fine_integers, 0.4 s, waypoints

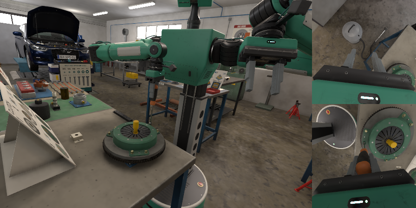R 382 20 239, 0 -1 -100, 97 24 0, 29. L 502 456 384, 43 21 -88, 42 -91 0, 45. Base. Camera 948 489 445, -74 -59 -33, -64 76 9
38213,1958,23939,19299,24710,-64,2905,50245,45562,38437,-28699,-6374,-7331,4510,0,0,0

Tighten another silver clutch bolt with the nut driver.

38381,2105,23954,28021,14176,119,34,50238,45567,38412,-28699,-6374,-7329,4510,-7,-15,4
